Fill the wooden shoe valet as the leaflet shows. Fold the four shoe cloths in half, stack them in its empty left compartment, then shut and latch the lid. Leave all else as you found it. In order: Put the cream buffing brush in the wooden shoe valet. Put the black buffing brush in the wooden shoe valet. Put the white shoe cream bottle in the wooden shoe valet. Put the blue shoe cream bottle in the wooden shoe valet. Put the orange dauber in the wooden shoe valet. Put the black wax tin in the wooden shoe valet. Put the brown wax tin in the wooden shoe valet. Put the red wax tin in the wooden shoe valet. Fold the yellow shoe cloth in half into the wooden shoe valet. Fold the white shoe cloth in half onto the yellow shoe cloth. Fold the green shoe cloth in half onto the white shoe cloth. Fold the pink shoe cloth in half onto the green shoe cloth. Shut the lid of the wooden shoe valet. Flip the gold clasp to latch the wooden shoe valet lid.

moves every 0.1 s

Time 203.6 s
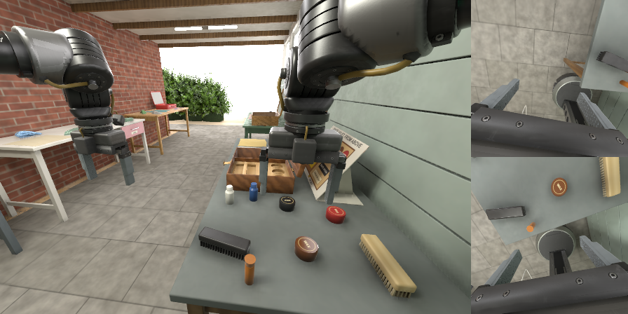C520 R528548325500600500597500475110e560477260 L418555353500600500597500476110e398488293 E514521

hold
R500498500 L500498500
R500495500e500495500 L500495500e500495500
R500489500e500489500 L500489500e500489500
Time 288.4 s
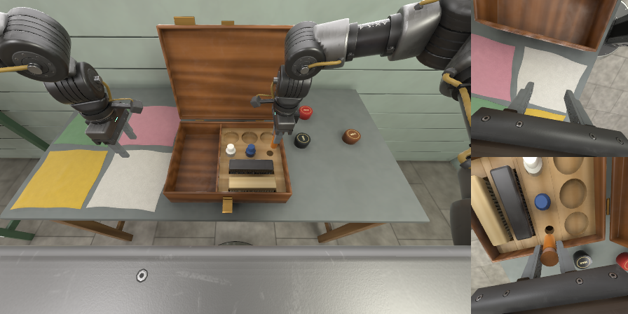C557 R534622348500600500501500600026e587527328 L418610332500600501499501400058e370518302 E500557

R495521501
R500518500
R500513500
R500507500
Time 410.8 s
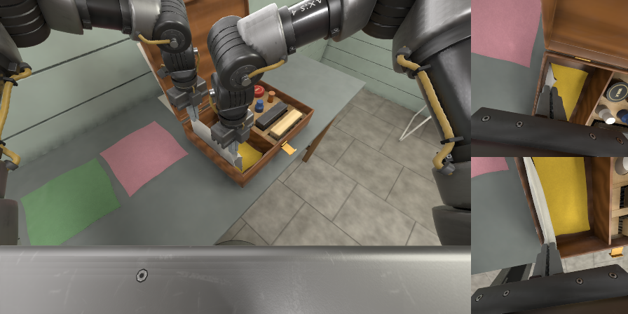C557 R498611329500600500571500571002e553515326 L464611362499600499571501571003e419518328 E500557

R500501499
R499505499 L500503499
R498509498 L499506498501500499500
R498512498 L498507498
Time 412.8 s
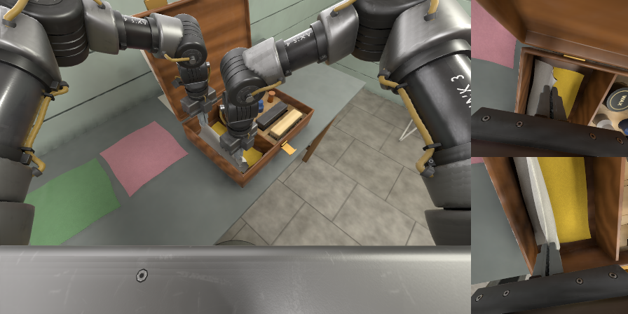C557 R502626333500600500571500571002e555525330 L471623368500600500571500571003e428528331 E500557

R506508506 L508510507
R506508506 L507510507
R506508506 L507509507
R506508505 L507509507
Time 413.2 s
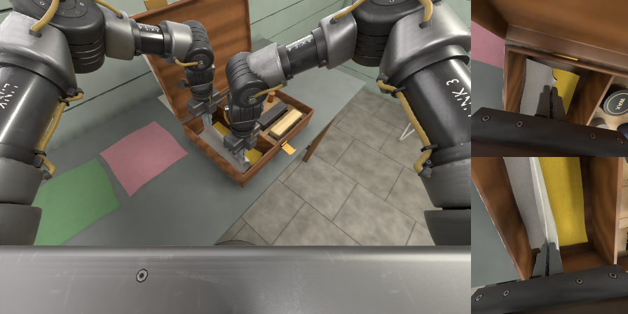C557 R505629336500600500571500571002e557528330 L474627371500600500571500571003e433531332 E500557

R507508505 L507510507
R506508506 L507510507
R505509506 L507511507
R505509505 L507511507
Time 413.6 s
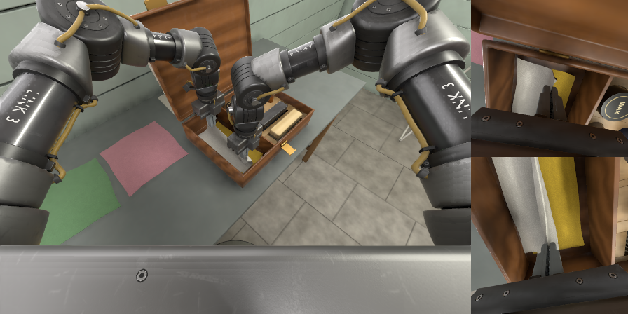C557 R507633338500600500571500571002e558530331 L477632374500600500571500571003e438536333 E500557

R506508505 L507511507
R506508505 L507510507
R505509505 L507510506
R504507504 L506508506
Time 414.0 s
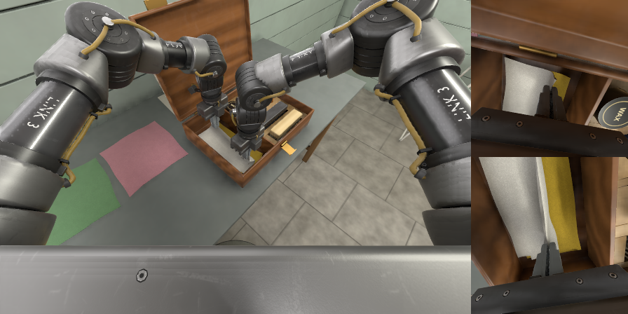C557 R509636340500600500571500571002e560533332 L480636377500600500571500571002e443540333 E500557

R503505503 L504507505
R503505503 L504506504
R504505503e500500500 L504505504
R504505503 L505505504
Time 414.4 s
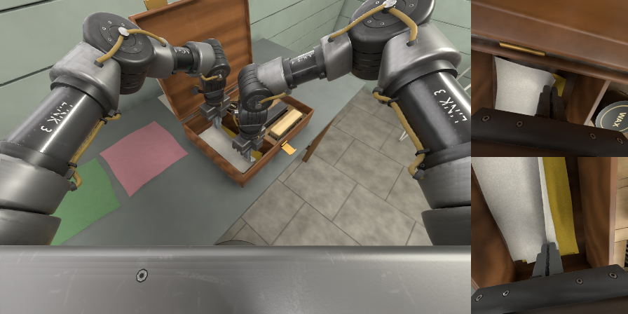C557 R511638342500600500571500571002e561534332 L481638378500600500571500571002e447543333 E500557

R503504503 L504505504
L502504503
hold
hold
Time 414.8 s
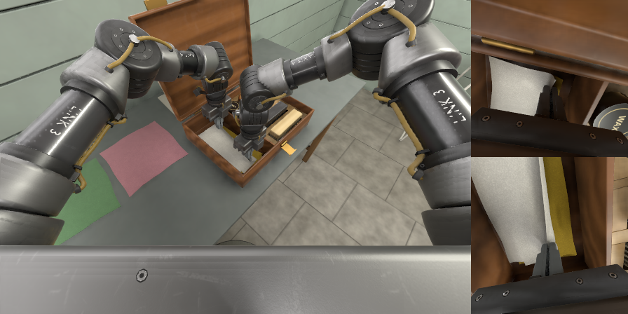C557 R511640343500600500571500571002e561535332 L483640380500600500571500571002e449545333 E500557

L500499500
hold
hold
R497494496 L496492496
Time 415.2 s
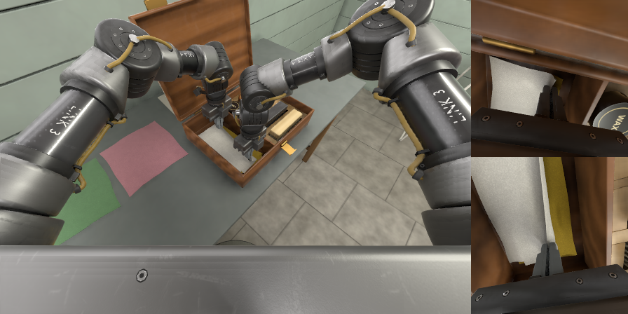C557 R512640343500600500571500571002e561535332 L483640380500600500571500571002e449545333 E500557

R494487492 L491485492
R491483490 L488480489
R490482490499500500500 L488480488
R491483491 L489480489
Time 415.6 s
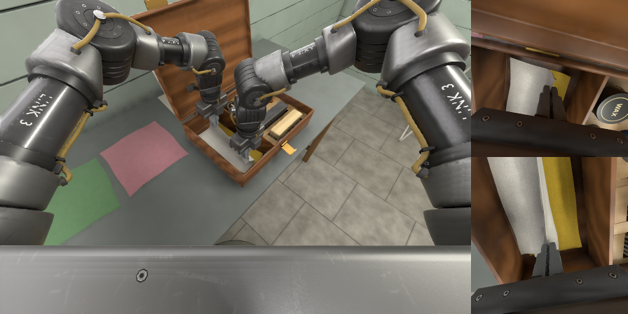C557 R508633339500600500571500571002e560531331 L478632376500600501571499571002e441537333 E500557

R492483492 L489481489
R492483491 L488480489
R491482490 L487480487
R490482490 L487479487
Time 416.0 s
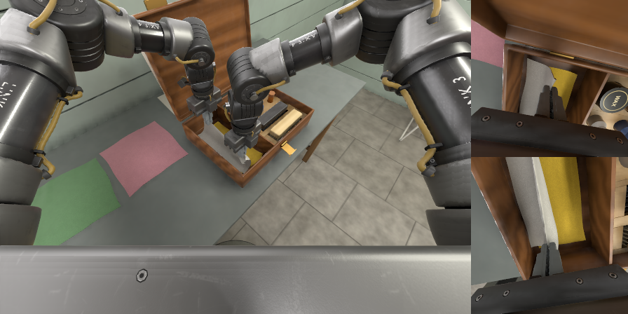C557 R505626335500600500571500571002e558526330 L473624371500600500571499571002e432530332 E500557

R490482489 L487480487
R490482489e493484495 L487480487
R491483491 L488481487
R493488492 L489486489
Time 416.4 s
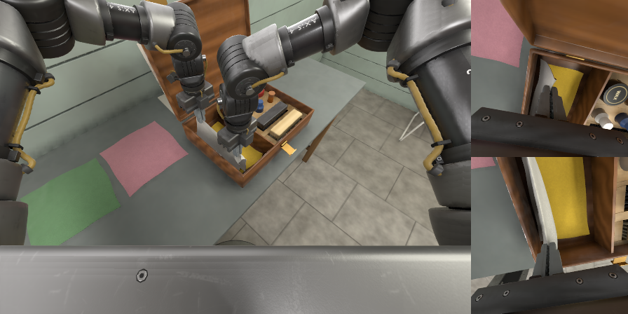C557 R500619331500600500571500571002e555520328 L468616366500600501571499571002e424523330 E500557

R494493493 L491491491
R494497494 L493495493
R494497494 L494496494
R495497494 L494496494
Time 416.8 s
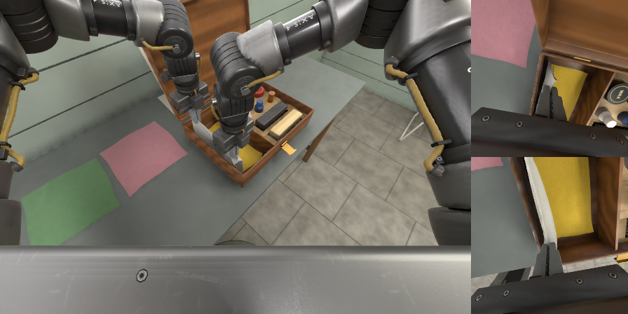C557 R498617328500600500571500571002e553519327 L465614362500600500571500571002e420521328 E500557

R495497494 L494496493
R497500496 L496500495
R499504499 L498504499
R500506500 L500506501
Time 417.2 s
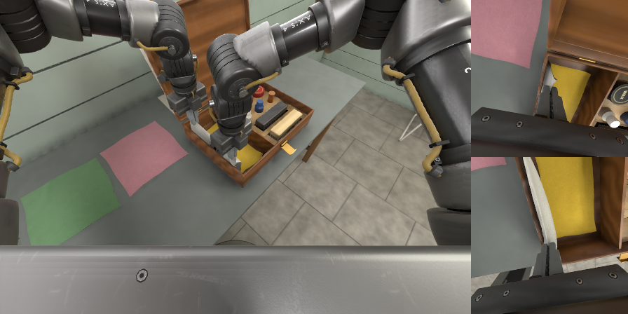C557 R497617328500600500571500571002e552519328 L464614361500600500571500571002e417520328 E500557

R500506500 L501506501
R500506500 L500505500
R501505500 L500505500
R502505501500500501500 L503505502
